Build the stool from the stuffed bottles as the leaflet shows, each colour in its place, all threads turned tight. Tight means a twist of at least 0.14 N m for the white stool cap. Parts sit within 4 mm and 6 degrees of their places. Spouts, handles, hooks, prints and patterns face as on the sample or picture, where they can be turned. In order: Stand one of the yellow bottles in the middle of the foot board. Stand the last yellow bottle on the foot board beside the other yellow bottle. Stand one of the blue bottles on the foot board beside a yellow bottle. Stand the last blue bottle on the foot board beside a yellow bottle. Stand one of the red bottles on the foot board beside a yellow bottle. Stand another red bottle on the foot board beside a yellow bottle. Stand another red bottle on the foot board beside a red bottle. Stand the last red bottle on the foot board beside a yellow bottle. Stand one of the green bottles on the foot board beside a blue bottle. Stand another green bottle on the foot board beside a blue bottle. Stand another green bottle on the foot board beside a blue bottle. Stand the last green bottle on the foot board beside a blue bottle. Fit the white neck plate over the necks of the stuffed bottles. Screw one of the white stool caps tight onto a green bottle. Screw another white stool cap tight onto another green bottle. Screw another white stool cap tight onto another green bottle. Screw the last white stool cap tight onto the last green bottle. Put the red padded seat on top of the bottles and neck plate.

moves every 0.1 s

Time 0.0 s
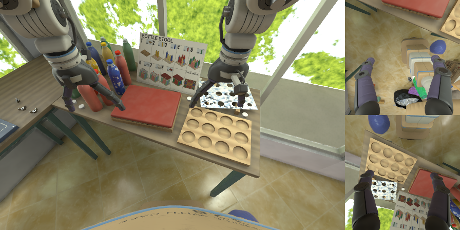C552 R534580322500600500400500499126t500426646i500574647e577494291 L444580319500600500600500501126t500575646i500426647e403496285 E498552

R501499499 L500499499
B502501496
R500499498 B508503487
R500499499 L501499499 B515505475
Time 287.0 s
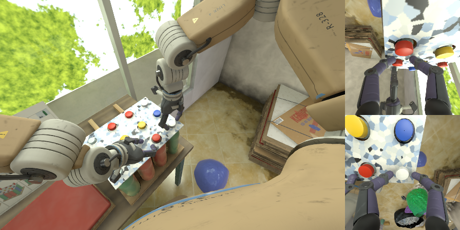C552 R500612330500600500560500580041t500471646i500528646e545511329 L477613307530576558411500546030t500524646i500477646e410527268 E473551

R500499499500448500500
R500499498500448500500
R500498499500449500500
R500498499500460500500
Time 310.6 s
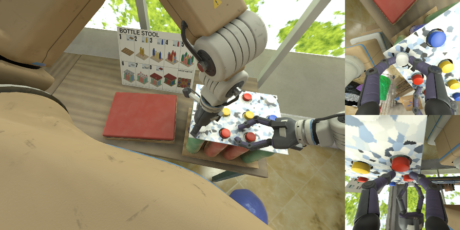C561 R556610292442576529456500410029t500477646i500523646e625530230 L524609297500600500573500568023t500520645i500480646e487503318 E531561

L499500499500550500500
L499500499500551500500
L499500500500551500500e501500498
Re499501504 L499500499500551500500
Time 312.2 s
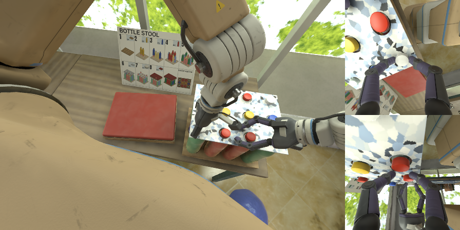C561 R556610292441576529456500410029t500476646i500522647e624529231 L524609297500600501435501424027t500521646i500478646e489498313 E531561

Ri500504501 L499497500t500505500i500495500
Lt500508500i500493500
L498497500500499500500i500495500
Ri500504502 L498498500500492500500i500498500
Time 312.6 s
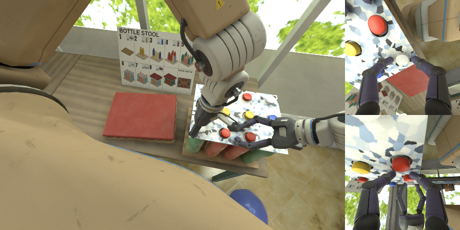C561 R556610292442576529456501410030t500477646i500523646e624529231 L524608297500600501433501426041t500529646i500471647e488497313 E531561

L499499499500482500500t500501500
L499499499500467500500
L499499500500455500500
L499499500500450499500
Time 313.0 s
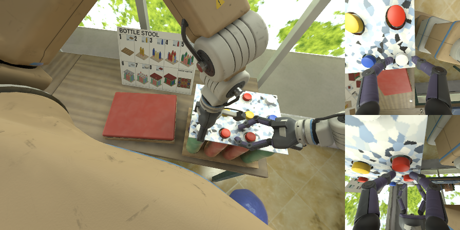C561 R556610292442576529456501410029t500477646i500523646e624529231 L524609297500600500482500402041t500529646i500472647e488500315 E531561

L498499500500451499500e498506506
Rt500496502 L498499500500450500500
L499499500500450500500
L499499500500450500500
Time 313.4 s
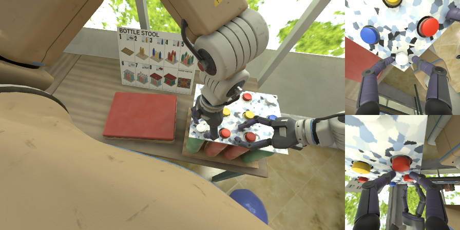C561 R556609292442576530455501410029t500477646i500523646e624529231 L524608297500600500555500417041t500529646i500472647e487503318 E531561

L498499500500451500500
L498499499500450500500
L499499499500449499500e499506504
L499500500500449499500
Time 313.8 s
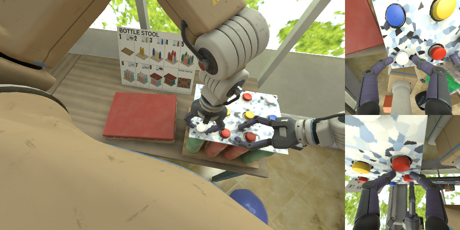C561 R556609292442576530455501410029t500477646i500523646e624529231 L524608297500600500598500478041t500529646i500472647e486506321 E531561

Rt500495501 L498499500500451500500
L498499500500450500500
L499499499500450500500
L499499500500450500500
